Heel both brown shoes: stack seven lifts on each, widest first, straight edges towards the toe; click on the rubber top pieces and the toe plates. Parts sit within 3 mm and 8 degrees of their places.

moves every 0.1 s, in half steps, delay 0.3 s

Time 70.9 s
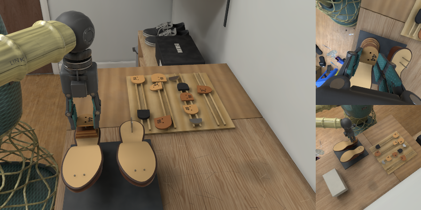C535 R459622407500600500599500514043e394562306

R500510502
R500510502
R500512500
R500512500
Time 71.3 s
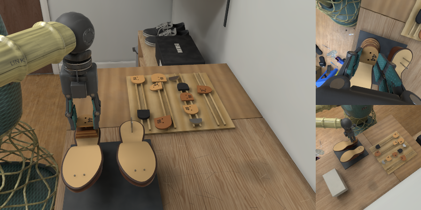C535 R459623407500600500599500514043e395562306

R500508500
hold
hold
R498500500500500500513
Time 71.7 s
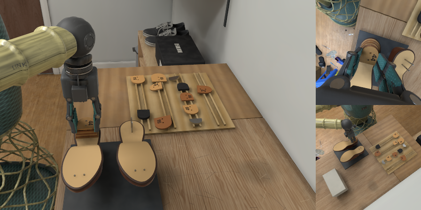C535 R459625407500600500599500514043e395563306

hold
hold
hold
R500498502
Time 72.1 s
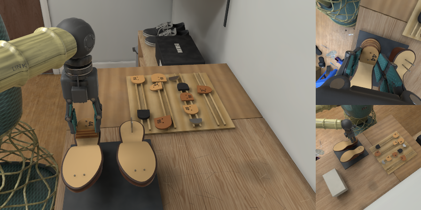C535 R459626407500600500599500514055e395563306

R500492502
R502482502500500500507
R505476512
R509474526
R518480547e542468532
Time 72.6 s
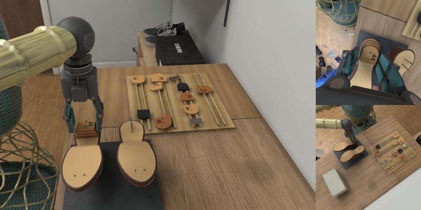C535 R459624407500600500599500514057e395562306

R527488565e560460547
R536500582e575452561
R540506594e581452572
R541514598e584460578
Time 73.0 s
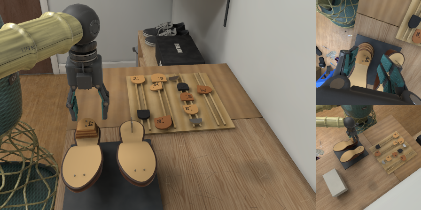C535 R462620414500600500599500514063e400557310

R540520596e582468580
R538526594e580474582
R538528596e578482584
R540528596e574490585
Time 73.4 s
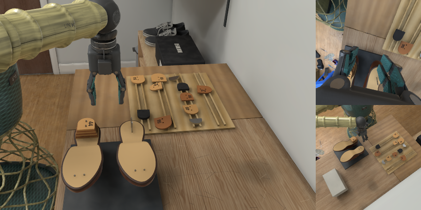C535 R471622435499600499599501514063e418547326

R540530594e570494587
R540530594e566498587
R540530594e562502589
R540530594e558506589
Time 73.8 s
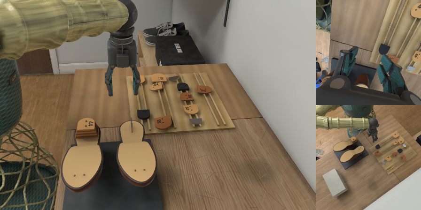C535 R480628455499600499599501514063e436542345

R540530594e554510592
R540530594e552514592
R540528594e548518590
R538528592e542520590
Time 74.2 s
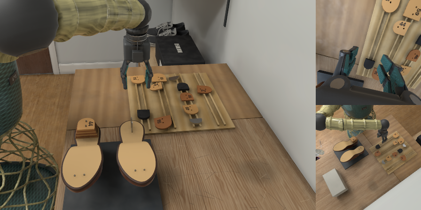C535 R489634476499600499599501514063e450542365

R538530590e536522586
R536526582e532524581
R531522573e525522571
R527518563e519518561
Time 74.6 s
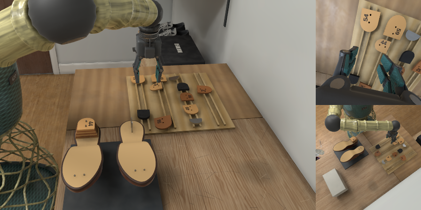C535 R498641497499600499599501514063e461546386

R524516553e516518551
R520514541e512516539
R515510531e507512530
R509506522e505508520
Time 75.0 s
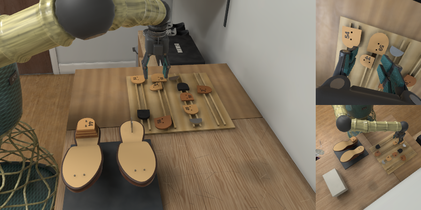C535 R504646512499600500599501514063e467551403

R505504512
R502502506
hold
hold
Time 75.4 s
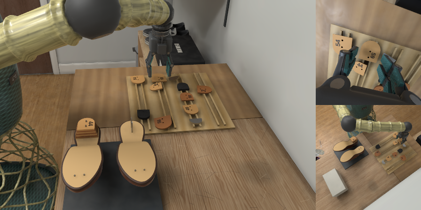C535 R507648519499600500599501514063e470554411

hold
hold
R500508496
R500516494
R500522494
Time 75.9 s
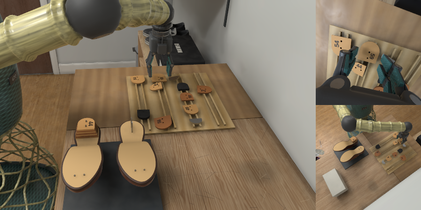C535 R508648519500600500599500514063e470554411

R500524496500498500500
R498520500
R498512500
R500506500
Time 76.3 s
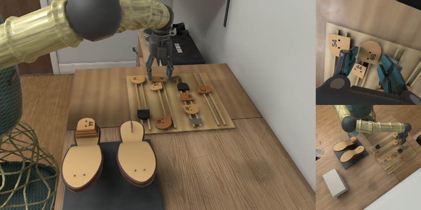C535 R508652518500600500599500514063e470555411

hold
hold
R500500500500500500485
hold
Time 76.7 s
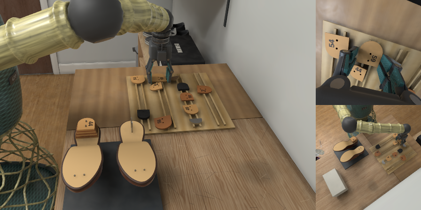C535 R508654518500600500599500515063e471557411

hold
hold
hold
hold
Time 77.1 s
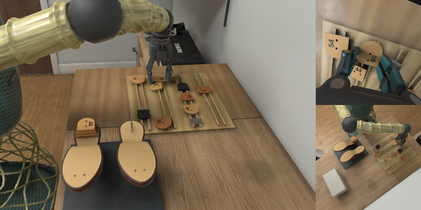C535 R508654518500600500599500515058e471557411

R500492500e500500496
R500482500e498496494
R498468492e493486486
R495458480e489478474
R492456454e484474453
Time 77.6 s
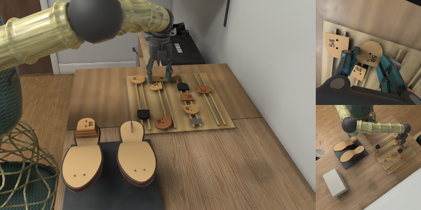C535 R508653518500600500599500515058e471557411

R487462431e479474431
R486464413e474476415
R484464405e468476407
R483466401e464480406
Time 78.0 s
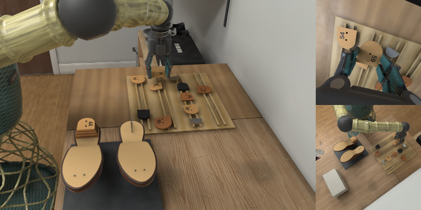C535 R506645511500600500599500515058e468552405

R483466399e460482406
R483466399e458486406
R483464399e454488408
R483466399e450490410
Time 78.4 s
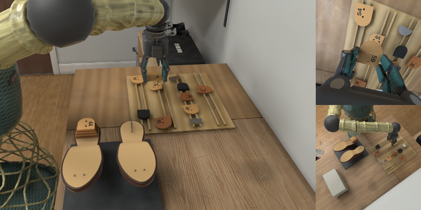C535 R502637490500600501599500515058e461547384

R483464401e448494412
R483464401e444498412
R483466399e442502415
R483468399e438504417
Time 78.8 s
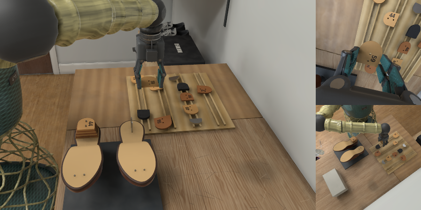C535 R498630467500600501599500515058e450544364

R485470399e436508421
R483478401e438516425
R486484405e443520431
R486492415e447520438
